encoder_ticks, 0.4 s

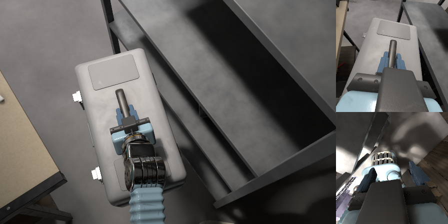R joints -14 12 15 61 -23 115 20, 425 -202 943, 0 0 -100, 0 -100 0, 94. L joints 22 -23 9 106 -34 37 23, 440 455 924, 74 39 -56, 47 -88 0, 22. Torso joints 242. Camera 163 321 1743, 34 3 -94, 17 -98 3
1894,2188,2220,2742,1786,3359,2277,94,2297,1791,2149,3254,1656,2470,2305,22,242

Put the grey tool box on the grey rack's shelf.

1895,2186,2219,2745,1787,3357,2277,94,2322,1825,2292,3064,1620,2666,2362,0,243
